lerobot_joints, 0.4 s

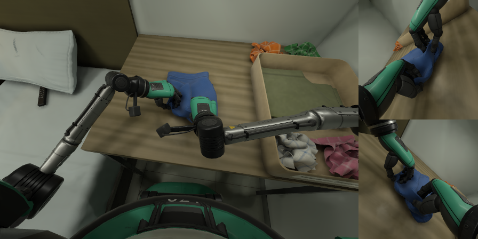R joints 77 38 -104 135 8 -94 101, 397 -39 826, 25 0 -97, 97 2 25, 1, tips 19 42 123, 20 60 126, 4 56 125, -13 51 122, -27 52 110. L joints 22 30 -26 111 62 -67 -36, 453 51 799, 7 -19 -98, -36 91 -21, 15, tips 16 -37 121, 21 -65 124, 4 -68 124, -12 -66 122, -28 -68 109. Torso joints 221. Base. Head 2 52. Camera 137 3 1253, 49 3 -87, 4 -100 -1
{"right_j1.pos": 77.0, "right_j2.pos": 38.2, "right_j3.pos": -103.7, "right_j4.pos": 134.8, "right_j5.pos": 7.7, "right_j6.pos": -93.7, "right_j7.pos": 100.6, "right_grip.pos": 1, "right_thumb_x.pos": 18.8, "right_thumb_y.pos": 42.3, "right_thumb_z.pos": 122.6, "right_index_x.pos": 19.5, "right_index_y.pos": 59.8, "right_index_z.pos": 126.5, "right_middle_x.pos": 3.8, "right_middle_y.pos": 56.5, "right_middle_z.pos": 125.3, "right_ring_x.pos": -12.9, "right_ring_y.pos": 50.8, "right_ring_z.pos": 121.5, "right_little_x.pos": -27.2, "right_little_y.pos": 52.2, "right_little_z.pos": 109.6, "left_j1.pos": 22.3, "left_j2.pos": 29.5, "left_j3.pos": -25.8, "left_j4.pos": 111.0, "left_j5.pos": 61.8, "left_j6.pos": -67.1, "left_j7.pos": -35.5, "left_grip.pos": 15, "left_thumb_x.pos": 16.0, "left_thumb_y.pos": -37.0, "left_thumb_z.pos": 121.4, "left_index_x.pos": 20.8, "left_index_y.pos": -65.5, "left_index_z.pos": 124.3, "left_middle_x.pos": 4.0, "left_middle_y.pos": -67.7, "left_middle_z.pos": 124.3, "left_ring_x.pos": -12.2, "left_ring_y.pos": -65.9, "left_ring_z.pos": 121.6, "left_little_x.pos": -27.7, "left_little_y.pos": -68.0, "left_little_z.pos": 109.1, "t1.pos": 221.3, "forward.pos": 0.0, "left.pos": 0.0, "turn_left.pos": 0.0, "pan.pos": 2.4, "tilt.pos": 51.8}

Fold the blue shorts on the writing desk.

{"right_j1.pos": 77.0, "right_j2.pos": 38.3, "right_j3.pos": -103.7, "right_j4.pos": 134.8, "right_j5.pos": 7.8, "right_j6.pos": -93.6, "right_j7.pos": 100.6, "right_grip.pos": 0, "right_thumb_x.pos": 20.6, "right_thumb_y.pos": 73.0, "right_thumb_z.pos": 105.4, "right_index_x.pos": 19.4, "right_index_y.pos": 35.4, "right_index_z.pos": 116.0, "right_middle_x.pos": 4.6, "right_middle_y.pos": 46.5, "right_middle_z.pos": 120.1, "right_ring_x.pos": -12.1, "right_ring_y.pos": 51.4, "right_ring_z.pos": 121.8, "right_little_x.pos": -27.2, "right_little_y.pos": 52.1, "right_little_z.pos": 109.6, "left_j1.pos": 22.4, "left_j2.pos": 29.4, "left_j3.pos": -26.0, "left_j4.pos": 110.8, "left_j5.pos": 61.5, "left_j6.pos": -67.1, "left_j7.pos": -35.5, "left_grip.pos": 0, "left_thumb_x.pos": 15.9, "left_thumb_y.pos": -42.1, "left_thumb_z.pos": 120.8, "left_index_x.pos": 20.8, "left_index_y.pos": -58.6, "left_index_z.pos": 123.6, "left_middle_x.pos": 4.0, "left_middle_y.pos": -62.6, "left_middle_z.pos": 123.7, "left_ring_x.pos": -12.2, "left_ring_y.pos": -60.6, "left_ring_z.pos": 121.6, "left_little_x.pos": -27.7, "left_little_y.pos": -63.2, "left_little_z.pos": 109.1, "t1.pos": 221.1, "forward.pos": 0.0, "left.pos": 0.1, "turn_left.pos": 0.0, "pan.pos": 2.4, "tilt.pos": 51.8}
